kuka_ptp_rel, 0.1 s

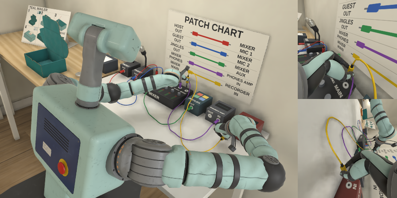R joints 77 63 -70 91 108 -38 -56, 645 -166 822, 52 0 -85, 0 100 0, 3, tips 13 28 104, 14 51 105, 5 37 56. L joints 70 25 -30 66 15 -80 153, 811 182 911, 80 -29 -53, -34 -94 0, 2, tips 12 -30 104, 13 -52 106, 5 -37 56. Torso joints 164. Base. Camera -216 -560 1554, 60 60 -53, 72 -69 3

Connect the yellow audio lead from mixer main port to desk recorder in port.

R: PTP_REL {A1 0.00, A2 -0.23, A3 0.18, A4 -0.53, A5 0.43, A6 -0.27, A7 -0.44}
R: GRIP(0.0)
L: PTP_REL {A1 0.04, A2 -0.11, A3 -0.11, A4 -0.33, A5 -0.19, A6 0.27, A7 0.07}
L: GRIP(0.0)
